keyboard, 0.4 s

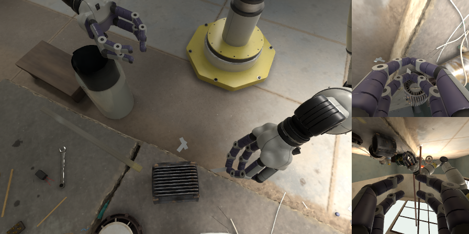R -141 536 513, 75 17 -63, 64 0 76, 39, tips 29 -33 235, 29 33 235, -29 33 235, -29 -33 234. L 241 765 132, -41 87 -26, 1 -28 -96, 0, tips 29 9 236, 29 -10 236, -29 -10 236, -29 9 236. Camera 1072, 1 91 41, 100 -1 0

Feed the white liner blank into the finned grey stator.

L> d4 r8 s18 i9 j13
